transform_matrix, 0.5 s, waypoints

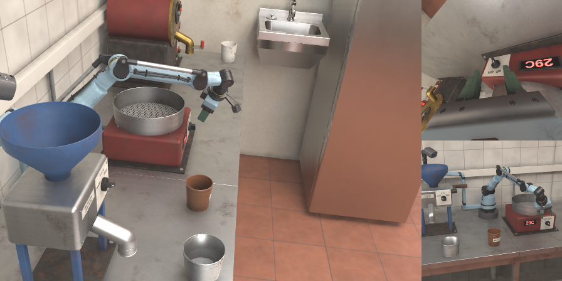R 423 282 153, -30 43 -85, -31 -89 -34, 50. Camera 508 -1163 890, -3 86 -51, 99 8 8
matrix: 0.904 -0.306 -0.300 0.423 -0.158 -0.889 0.430 0.282 -0.398 -0.341 -0.852 0.153; gripper: 0.050

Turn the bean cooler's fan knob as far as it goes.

matrix: 0.939 -0.007 -0.343 0.421 0.164 -0.868 0.469 0.311 -0.301 -0.497 -0.814 0.110
